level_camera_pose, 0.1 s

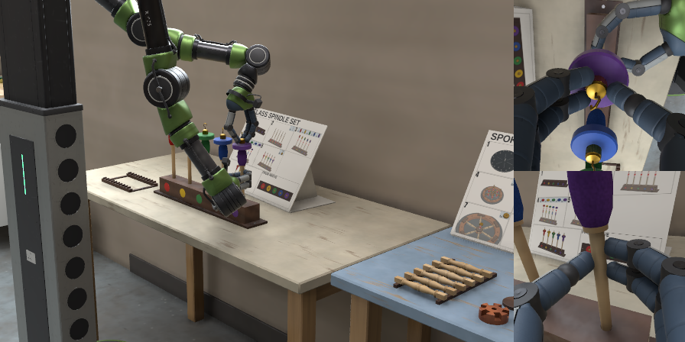R -48 595 2125, 41 0 91, 91 0 -41, 6, tips 0 -12 145, 12 12 146, -12 12 146. L -47 479 2129, 2 100 3, -78 3 -63, 11, tips 0 15 144, 12 -13 145, -12 -14 146. Base. Camera 740, 0 26 96, 100 0 0
R488649781541500591591500459006t500500500i500500500m500500500 L488620782502600503422503437011t500500500i500500500m500500500 B500500500

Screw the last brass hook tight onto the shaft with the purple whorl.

R488649782553500585585500447000t500513494i500491497m500489496 L489620782501600504466504406012
